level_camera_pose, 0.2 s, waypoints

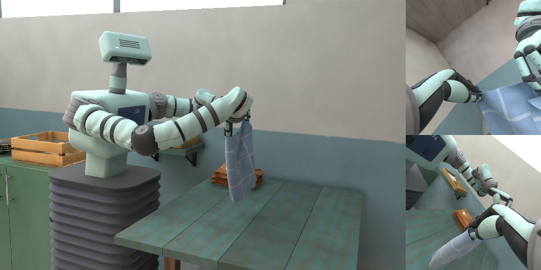R 90 214 1265, 0 94 35, -1 -35 94, 0, tips 11 32 106, 18 40 105, 4 43 106. L 159 161 1360, 54 70 -46, -68 69 26, 0, tips 13 -35 106, 20 -41 105, 3 -40 106. Base. Camera 1324, 0 16 99, 100 -3 0
R523553566500594535499465594000t500500500i500500500m500500500 L540540590554570454432569526000t500500500i500500500m500500500 B500500500

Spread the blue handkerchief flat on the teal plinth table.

R523555566499593537499463593000t502516495i499494497m500496499 L539538590562567460436573523000t501486495i497508497m501504497
